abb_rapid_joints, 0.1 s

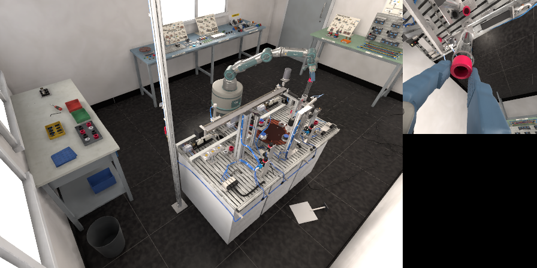R joints -30 47 38 9 77 -14, 680 424 1193, 18 28 -94, -70 71 7, 37. Torso joints 188. Base. Camera 1522 -1584 2240, -57 46 -68, 62 78 0
MoveAbsJ [-30.4,47.5,37.8,8.7,77.1,-14.1], vmax, fine, tool0;
g_MoveTo 37.5;
Set_torso [188.1];
Set_base [0.0,0.0,0.0];

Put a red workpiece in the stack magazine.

MoveAbsJ [-30.5,47.4,39.1,8.6,75.9,-14.2], vmax, fine, tool0;
g_MoveTo 31.5;
